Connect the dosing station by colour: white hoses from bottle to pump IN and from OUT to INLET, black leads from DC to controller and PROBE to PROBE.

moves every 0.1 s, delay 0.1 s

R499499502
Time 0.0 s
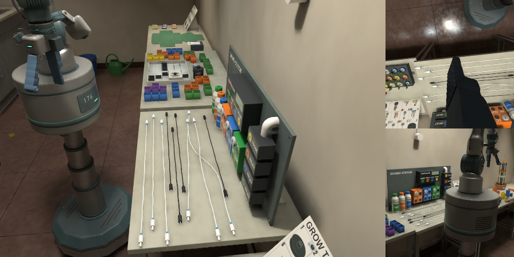C534 R399595447500600500529500596090e364484523

B502497500
B507489500
B514479500
B521469500
R500500497 B527460500
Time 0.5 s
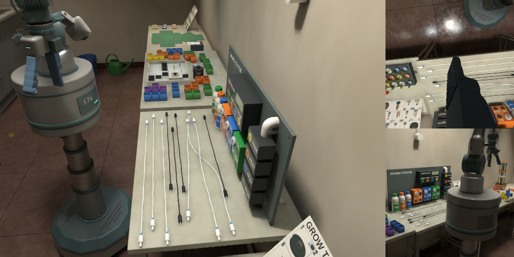C534 R402595439500600500529500596090e367484513

B532454500
B535450500
B536448499
B535448499
B533451500
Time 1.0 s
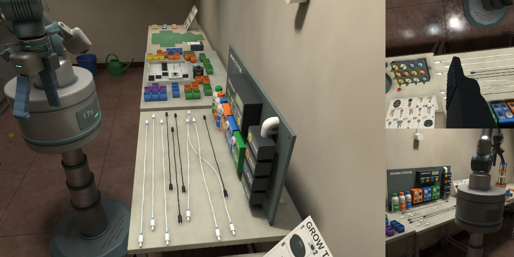C534 R412595406499600500529500596090e377484482

B530456500
B525463500
B519471500
B512481500
B506492500
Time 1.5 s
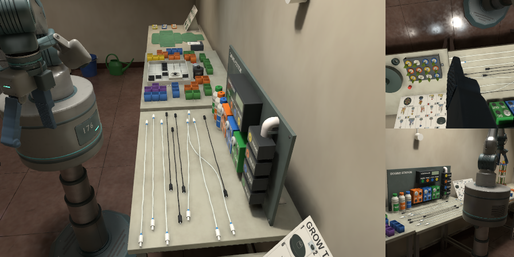C534 R418595386499600500529500596090e382483464

hold
hold
hold
hold
hold
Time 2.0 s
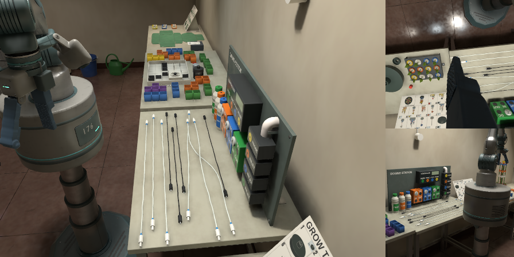C534 R418595385500600500529500596090e384484461

hold
hold
hold
hold
hold
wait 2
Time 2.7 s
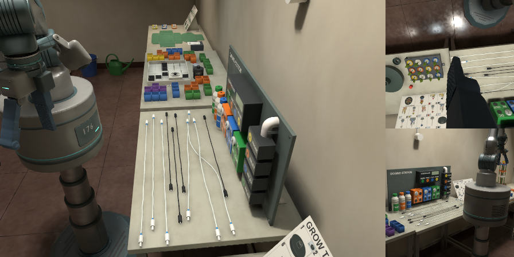C534 R418595385500600500529500596090e383484461

R499498502e500504501
Re499506502
hold
Re499507502
Re499510503
Re498511503
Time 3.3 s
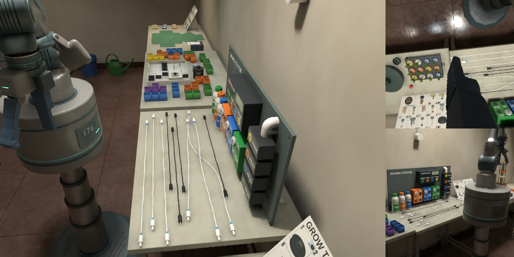C534 R418595385500600500529500596090e383486462

Re498510503
Re498512503
Re498513504
Re498514504
Re498515504
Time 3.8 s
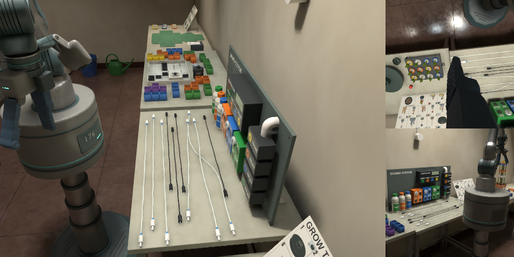C534 R418595385500600500529500596090e381494465

Re498517504
Re498518504
Re498518504
Re498518504
R499498502e498519504
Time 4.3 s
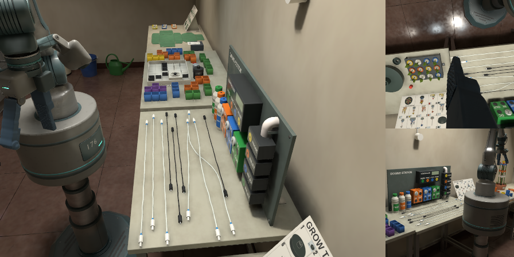C534 R418595385500600500529500596090e380503468

Re498520503
Re499520503
Re499520502
Re499520502
Re499520501
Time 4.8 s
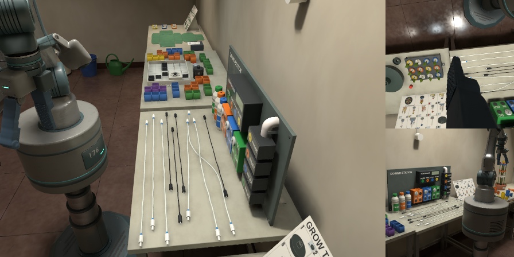C534 R418595385500600500529500596090e379512470

Re500520501
Re500520501
Re500520500
Re500520500
Re500520499
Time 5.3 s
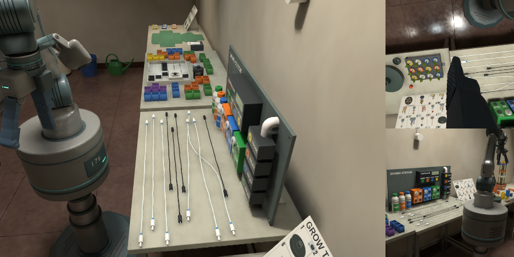C534 R418595385500600500529500596090e379523471

Re501520499
Re501520499
Re501520498
Re501520498
Re501520497
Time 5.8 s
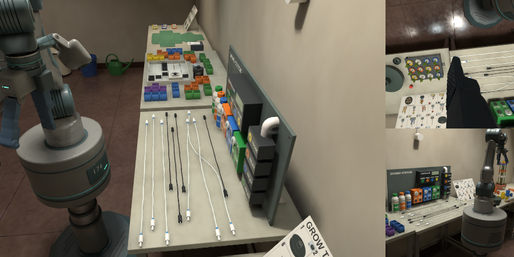C534 R418595385500600500529500596090e379533471

Re502521497
Re502522497
Re502522496
Re502522496
Re502522495
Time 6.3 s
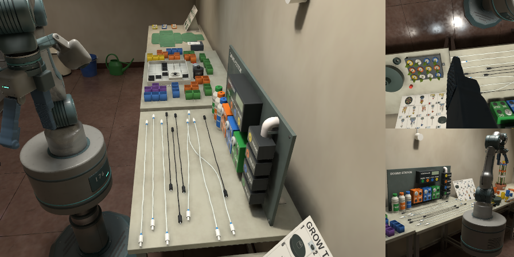C534 R418595385500600500530500596090e379545470

Re503521495
R499499502e502518495
Re502516496
Re502514495
R499500501e502512495
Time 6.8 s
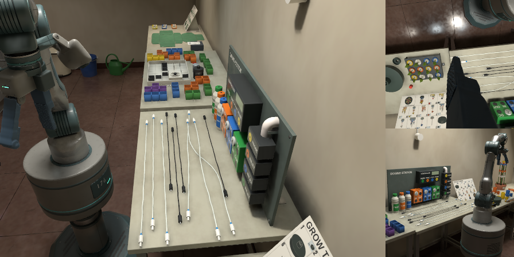C534 R418594385500600500530500596090e380555468

Re502511496
Re502510496
hold
Re501506497
hold
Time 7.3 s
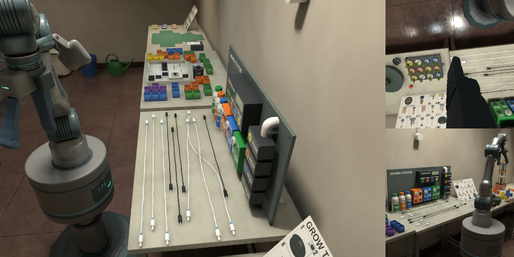C534 R418595385499600500530500596090e381561466

R499500502
Re501503499
hold
hold
hold
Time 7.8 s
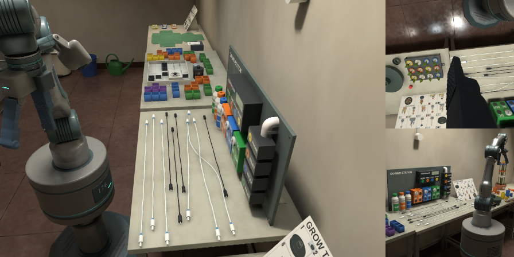C534 R418595385499600500530500596090e381563466

hold
R503499512500497500460
R508499523501494500460
R513498535501491500460
R516499542502489500463
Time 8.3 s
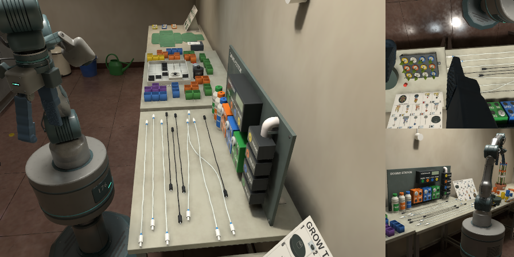C534 R421595391499600501524499597058e380562469

R518499548502488500500
R519499550502487500500
R519500550502487500500
R519502550503487500500
R520504550503487500500
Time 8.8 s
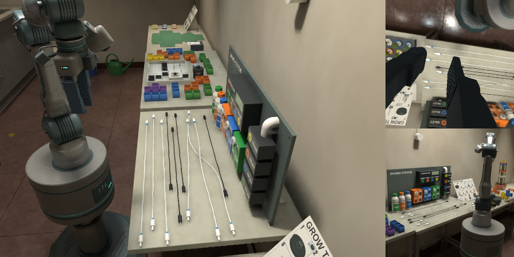C534 R433595419498600504498496600035e375559484

R520505550503487500500
R519507550503487500500
R519509550503487500500
R519511549502487501500
R519513548502487501500
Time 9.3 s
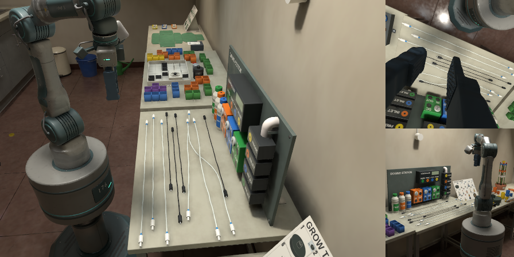C534 R444600443495600506475493597035e371559489

R519515548503487500500
R518517547504487500500
R518519546503487500500
R518521545503487501500
R518523544503487501500
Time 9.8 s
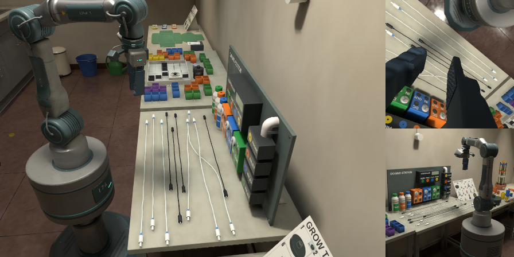C534 R457611470491599508450489586035e372559489

R518525543503487501500
R517526543503487500500
R516528542502487500500
R516529541502487501500
R517530540503487501500
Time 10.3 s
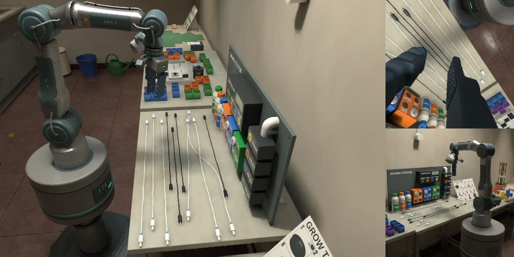C534 R466624491487599508432485572035e378559489

R517530540503487501500
R516530540502488501500
R516530540502488501500
R516530540502487501500
R517530539502487501500
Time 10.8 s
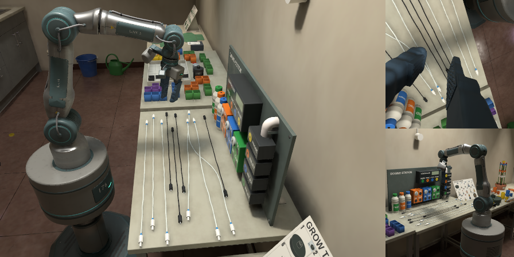C534 R476641513482598507418481553035e393562493

R516530539502488501500
R516530539502488501500
R516530539502487501500
R517530539502487501500
R516530539502488502500
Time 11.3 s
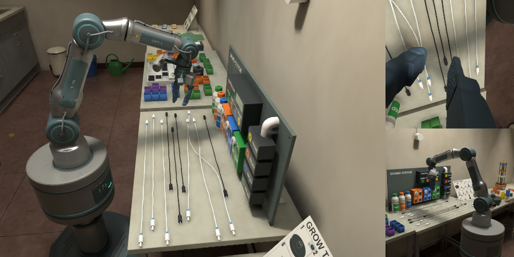C534 R486658534478597504408477531035e411568502

R516530539502488502500
R516530539502487501500
R516529539501487501500
R516529539501488501500
R516530538501488501500
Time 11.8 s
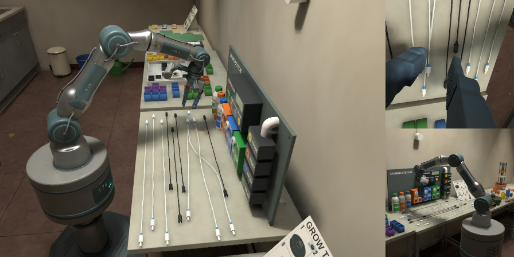C534 R496675556473596500404473508035e428582516

R515530537502488501500
R513531535502488502500
R511533531501489502500
R508533524500493500500
R504531516501497499500
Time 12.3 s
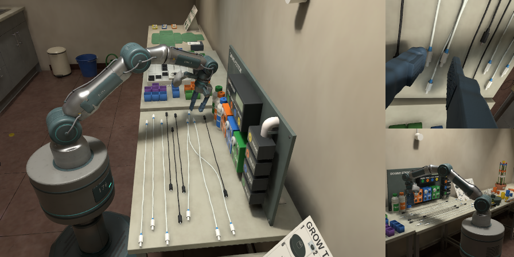C534 R504693575470595495406469487035e443603531

R500525508
R499519503
R498510501
R498502499500500500500
R499498499
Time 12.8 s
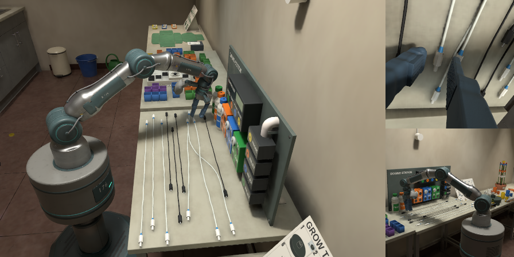C534 R504704578470595495406470485035e446611535

hold
R499500500500500500484
R499505503
R499511506500501500500
R498514507
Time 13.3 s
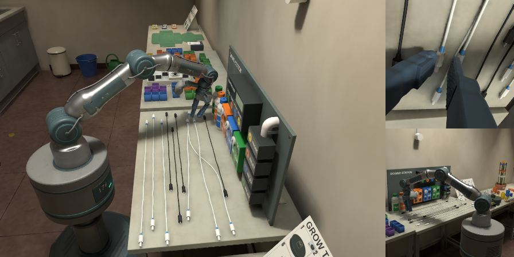C534 R505706579470595495406470485019e446612536

R498514506500501499500
R497511504
R497508501
R497507499
R497507498
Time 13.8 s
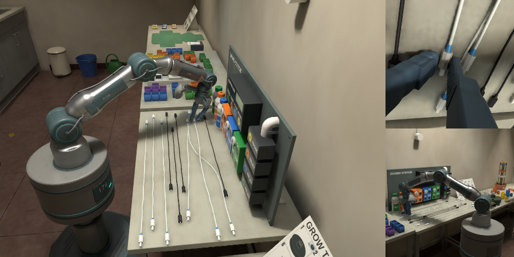C534 R504713582471595495406470486019e447616538

R498504494
R499501489
R500501485
R500500485500501501500
R499500490
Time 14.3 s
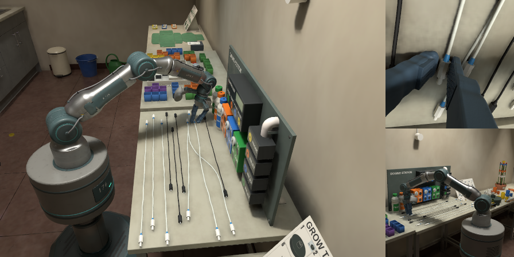C534 R504714578471596496405471486018e447614537

hold
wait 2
R499502497
R499503496500500500482
R498503496
R498503496
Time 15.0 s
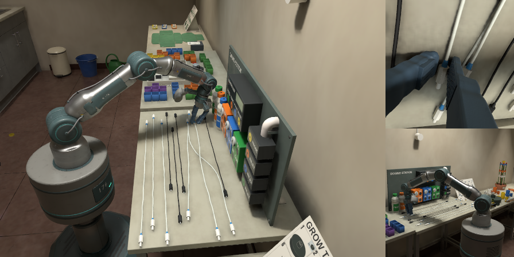C534 R504714577471596496405471486018e448613535

hold
hold
hold
R498501498
R498493498
R498484498
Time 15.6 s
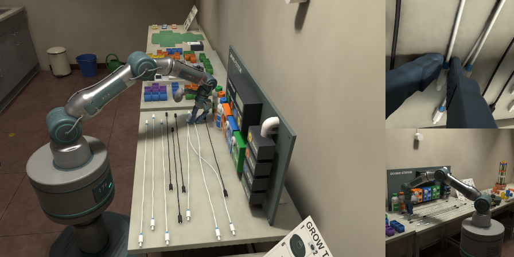C534 R504714576470595496406470486011e448613535

R499477499500500500500
R499479499
R499487499
hold
hold
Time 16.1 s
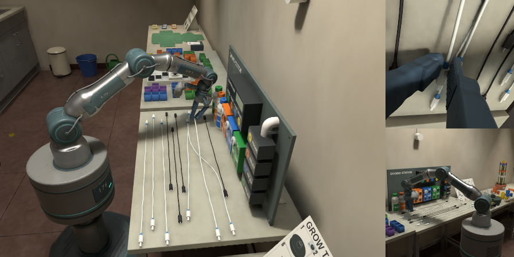C534 R504706576470595496406470486011e446610534

hold
hold
hold
R498497499
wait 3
R500490498494498497500
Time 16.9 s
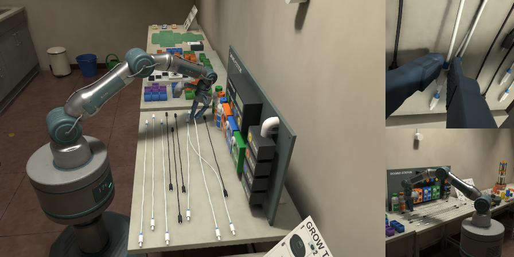C534 R504706576470595496406470486011e446609534

R501481497489495494500
R501476497486494492500
R503476495485494492500
R503475495484493492500
R503475496485492491500
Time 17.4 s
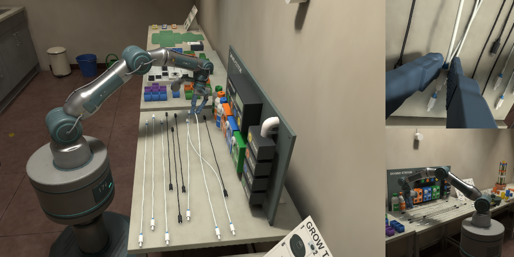C534 R505697575481595475404476484011e442608539

R503475496485492490500
R503474496486492490500
R503475496486492491500
R504474496486492490500
R505474496487491490500
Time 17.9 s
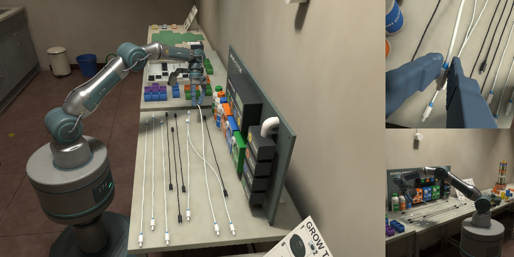C534 R508684573501586449404487475011e435607546

R505473496487491490500
R505474496487491490500
R506474497488490489500
R507474497488489489500
R508474497489489490500
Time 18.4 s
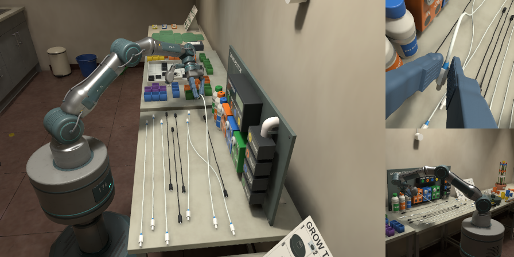C534 R511670571526569432408496460011e428603549

R509475497489489490500
R510475496490489489500
R511476496490489489500
R513476496490488490500
R516478496490488490500
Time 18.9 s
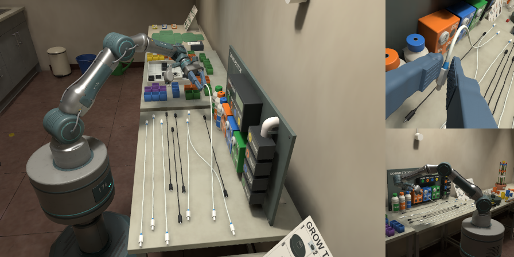C534 R517657570552547429419503442011e422596549

R517480495491488490500
R519485494491487490500
R521488494492486490500
R522493494492486491500
R522497495492486491500
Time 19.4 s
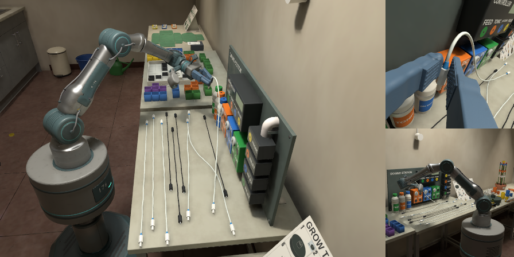C534 R528649567575523438436504423011e420591544

R522501495492486491500
R520503495493487492500
R518505495494489494500
R516507495496492495500
R515508494
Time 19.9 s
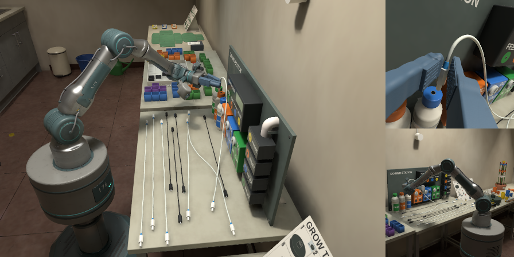C534 R540650564590504457457499410011e424591540

R513507494
R507503496500499500500
R501500498
hold
hold
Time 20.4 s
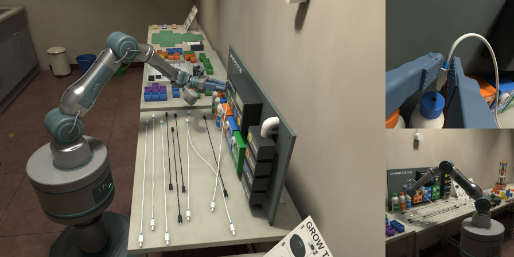C534 R546654562592501461461499408011e428594539

hold
hold
R499498499
R499499499
R499503500
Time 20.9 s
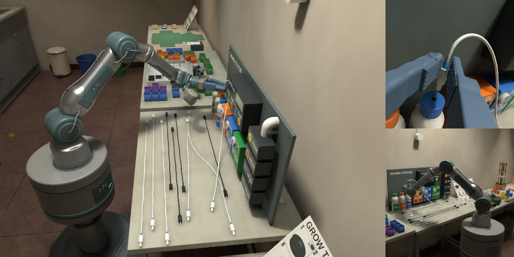C534 R546654562592501461461499408011e428594539

R499507501
R499508501
R499508500
R498506499
R498504499
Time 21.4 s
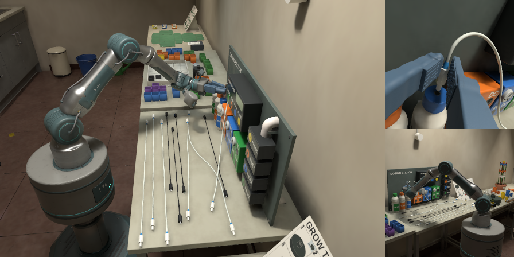C534 R546658563592501461461499408011e430596541

R499504499
R499504499
R499504500
R499506500
hold
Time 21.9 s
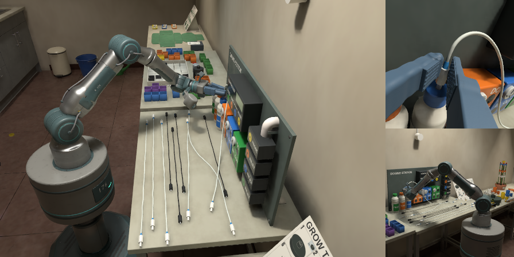C534 R546660563592501461461499408011e430598542

hold
hold
hold
hold
hold
